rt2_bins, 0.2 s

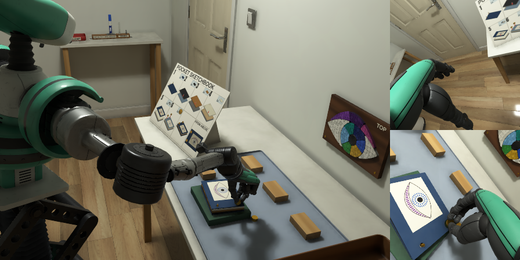R 448 -456 75, 0 1 -100, 100 -8 0, 3, tips 14 39 122, 24 56 125, 7 58 124, -10 41 58, -21 41 53. L 383 457 387, 0 0 -100, -100 0 0, 96, tips 15 12 123, 21 -106 124, 4 -106 125, -13 -107 122, -28 -104 102. Base. Camera -329 -978 771, 66 60 -45, 69 -72 3

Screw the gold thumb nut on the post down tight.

0 128 128 127 128 128 54 255 128 129 127 128 128 128 127 127 127 127 129 127 128 128 128 128 128 128 128 128 128 0 128 128 128 128 128 128 128 128 128 128 128 128 128 128 128 128 128 128
